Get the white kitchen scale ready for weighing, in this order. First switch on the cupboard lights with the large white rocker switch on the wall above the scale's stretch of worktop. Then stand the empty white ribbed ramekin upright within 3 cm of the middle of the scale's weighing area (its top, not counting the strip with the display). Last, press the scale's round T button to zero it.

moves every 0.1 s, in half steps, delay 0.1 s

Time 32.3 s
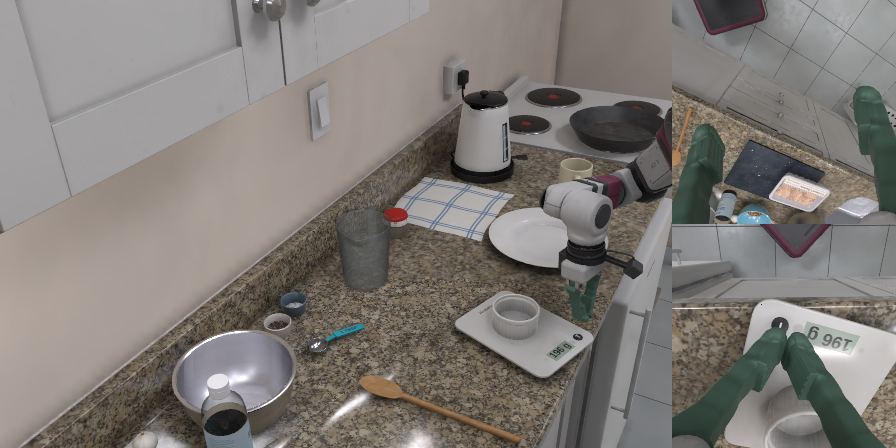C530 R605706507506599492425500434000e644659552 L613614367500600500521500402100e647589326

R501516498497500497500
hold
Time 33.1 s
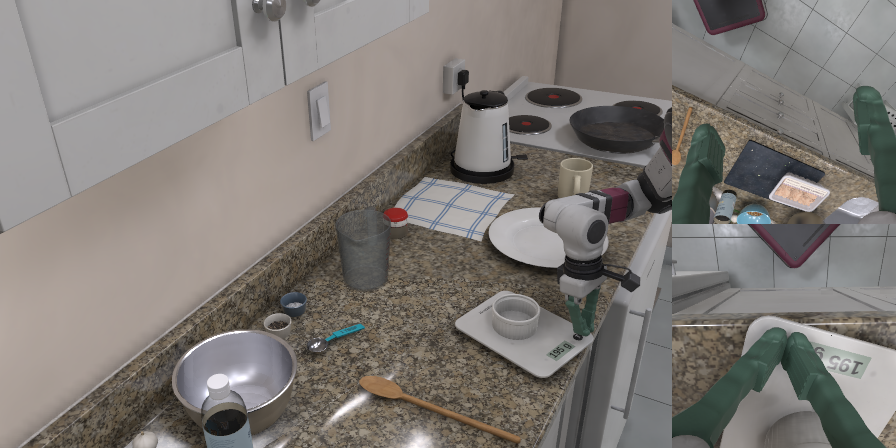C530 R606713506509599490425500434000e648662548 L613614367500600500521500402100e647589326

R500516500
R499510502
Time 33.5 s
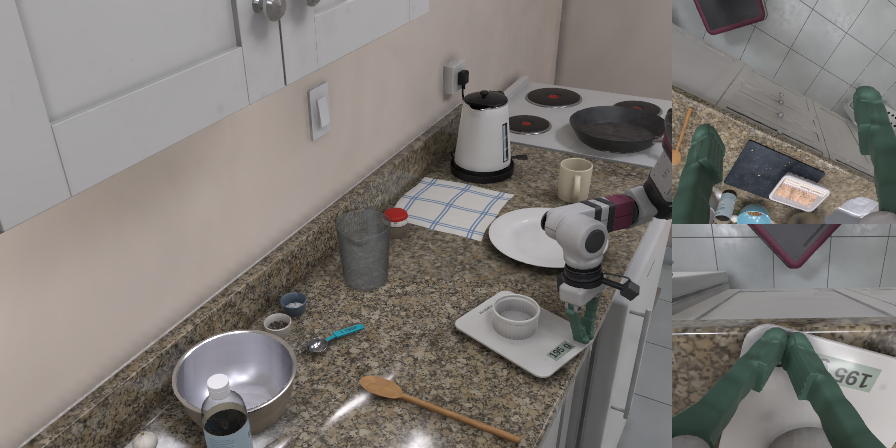C530 R606717506509599490425500434000e650664545 L613614367500600500521500402100e647589326

hold
R497480501
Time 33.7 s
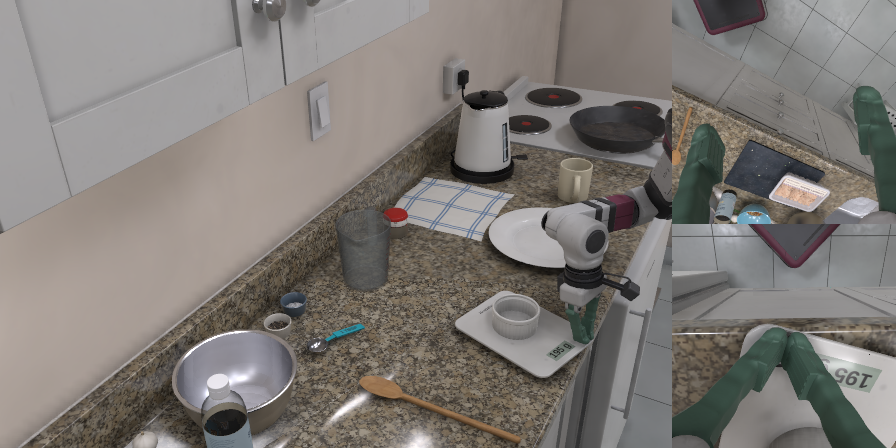C530 R606717506509599490425500434000e650664545 L613614367500600500521500402100e647589326

R496454501498500499540
R490432499500500500540
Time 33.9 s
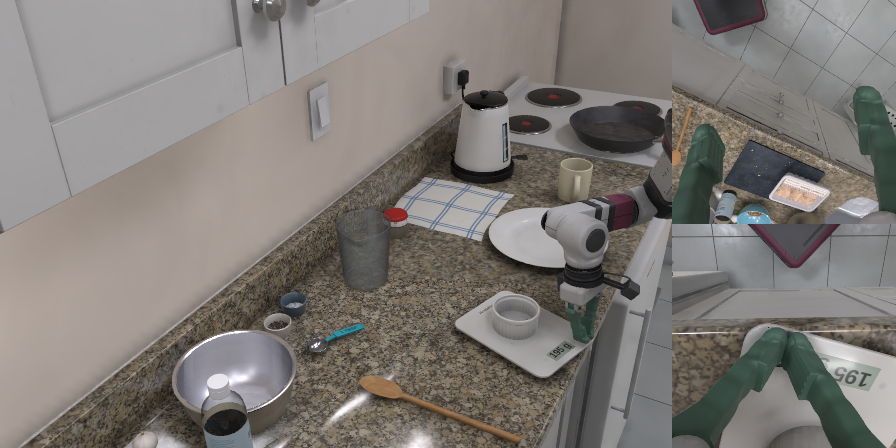C530 R606715506509599490425500434000e650663546 L613614367500600500521500402100e647589326

R484420497501500498540
R477422494501500498540
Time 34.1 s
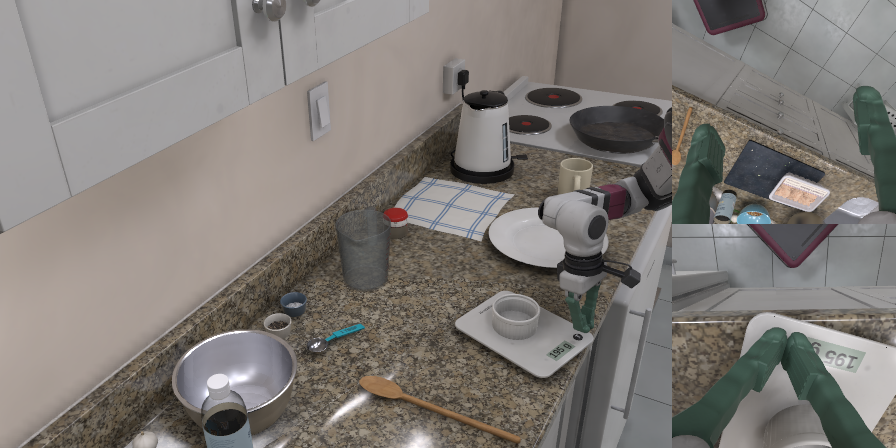C530 R605708506508599490425499434000e645660550 L613614367500600500521500402100e647589326

R474432495500500500540
R477444494500500500540
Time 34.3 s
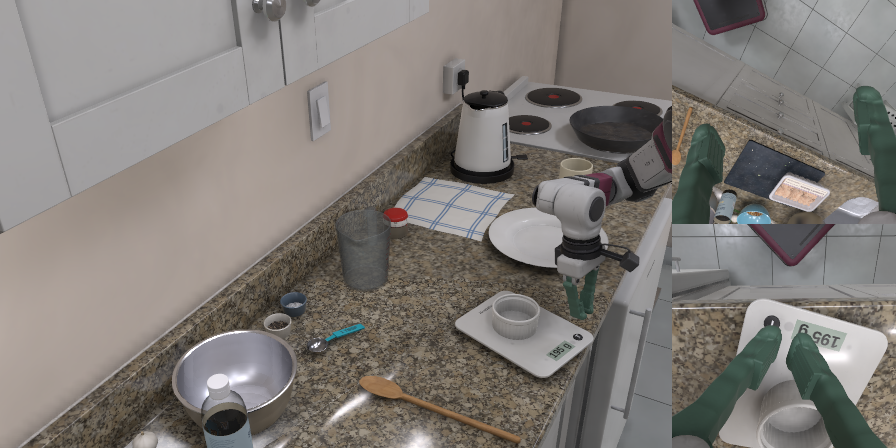C530 R602699505509599490425500434011e637657554 L613614367500600500521500402100e648589326

R482458496500500500540
R490476499500500500540
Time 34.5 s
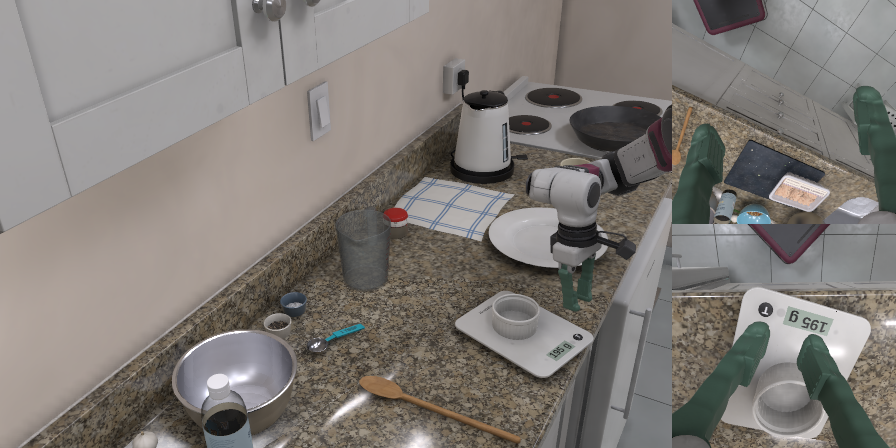C530 R600693505509599490425500434029e630654556 L612614367500600500521500402100e648589326

R498492499500500500540
R502498501498500499540
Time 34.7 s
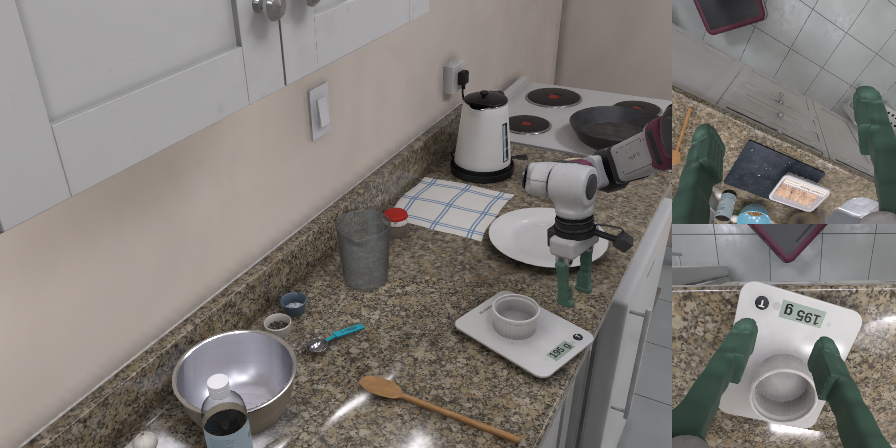C530 R598690504509599490425500434047e627653556 L612614367500600500521500402100e648589326

R500500500498498499540
R500500500500498500535
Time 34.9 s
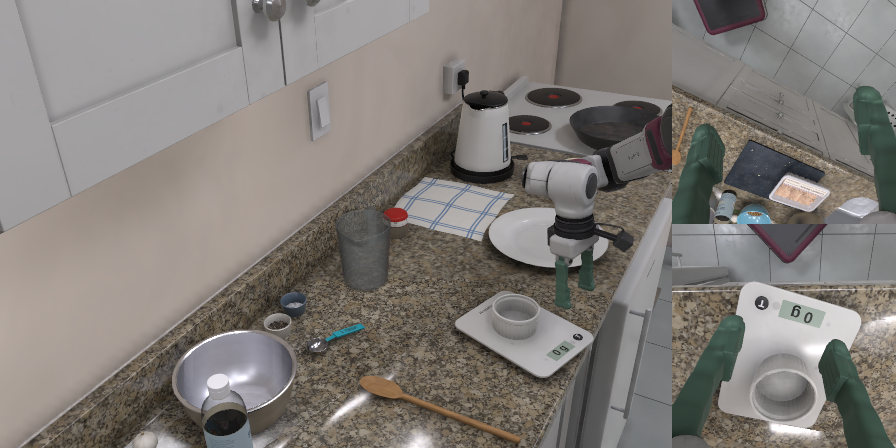C530 R599690505509599489425500434065e627653557 L613614367500600500521500402100e647589326

hold
hold
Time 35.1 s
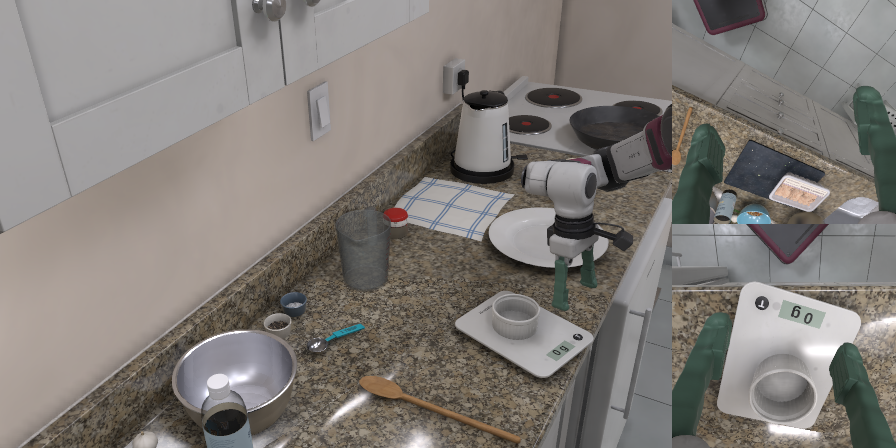C530 R599690505509599489426500433083e627653557 L613614367500600500521500402100e647589326

hold
hold
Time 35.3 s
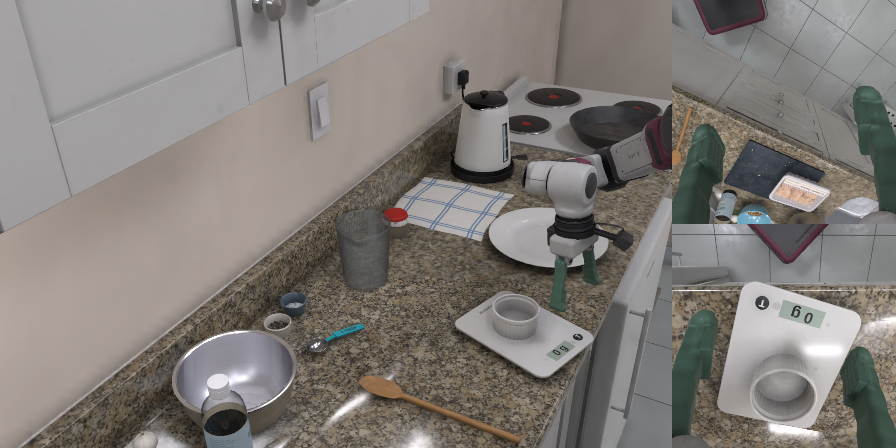C530 R599690505509599490426500433100e627653557 L612614367500600500521500402100e647589326

hold
hold
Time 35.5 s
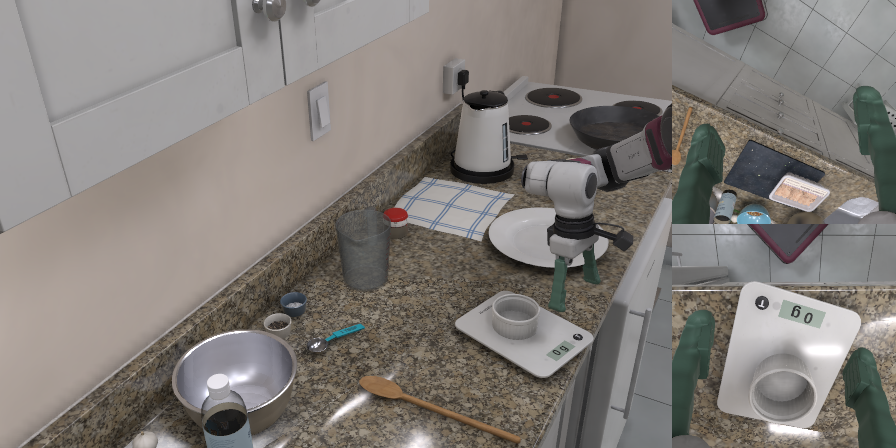C530 R599690505509599490426500433100e627653557 L612614367500600500521500402100e647589326

hold
hold
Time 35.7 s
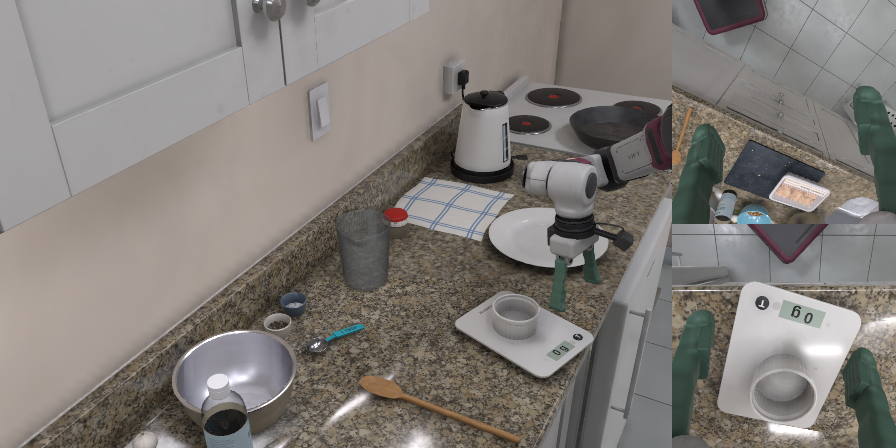C530 R599690505509599490426500433100e627653557 L613614367500600500521500402100e647589326

hold
hold
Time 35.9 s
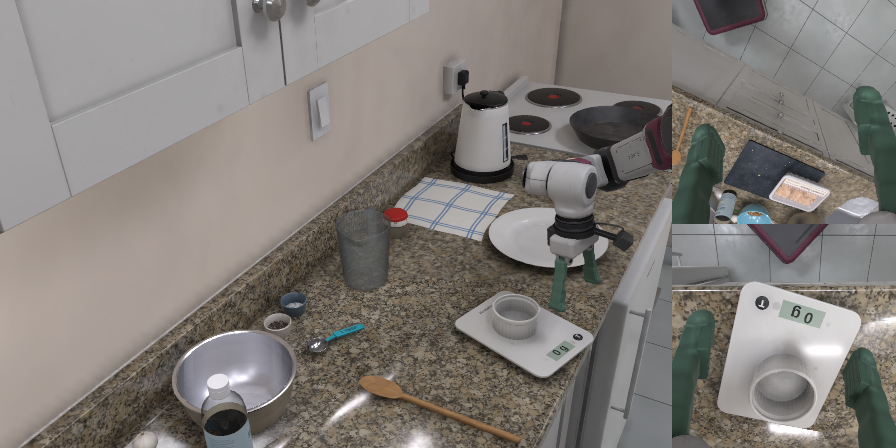C530 R599690505509599490426500433100e627653557 L612614367500600500521500402100e647589326

hold
hold
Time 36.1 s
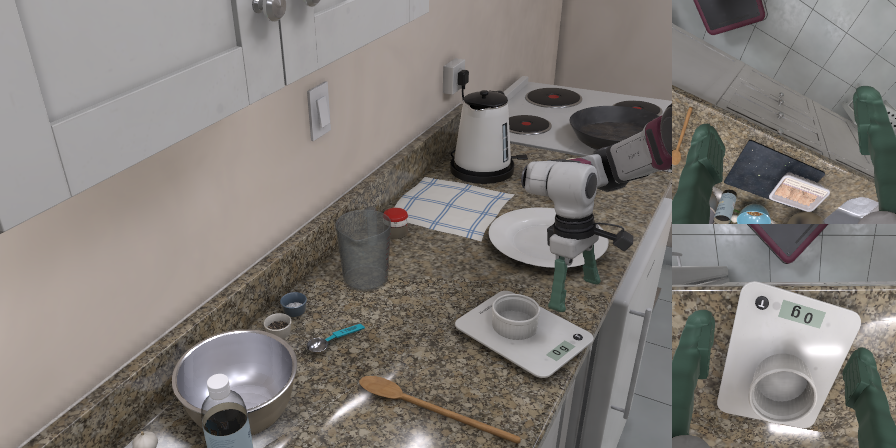C530 R599690505509599490426500433100e627653557 L612614367500600500521500402100e647589326

done
